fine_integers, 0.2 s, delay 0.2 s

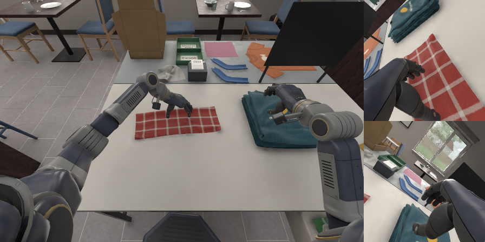R 544 -286 1022, 49 6 -87, 86 12 50, 52, tips 15 13 124, 21 80 125, 4 80 125, -13 81 122, -28 83 109. L 590 65 854, 1 -1 -100, -20 98 -1, 92, tips 15 7 124, 21 -100 125, 4 -100 125, -13 -100 122, -27 -96 106. Base. Head 5 52. Camera 109 6 1431, 61 5 -79, 9 -100 0
54375,-28638,102185,18005,20695,5473,5155,1511,1350,12433,2089,7987,12526,391,8021,12538,-1281,8141,12196,-2755,8273,10939,59018,6498,85408,-3159,31209,-227,9165,1485,664,12417,2087,-9991,12538,376,-10012,12517,-1251,-10000,12193,-2682,-9643,10625,0,0,0,873,9066

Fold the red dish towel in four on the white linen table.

54369,-28632,102187,18006,20696,5476,5158,1527,1384,12466,2091,7946,12525,386,8032,12547,-1285,8171,12194,-2744,8317,10924,59071,6546,84868,-3164,31214,-219,9167,1489,630,12422,2082,-9917,12543,378,-10033,12515,-1245,-9978,12188,-2772,-9932,10471,4,-2,1,864,9066
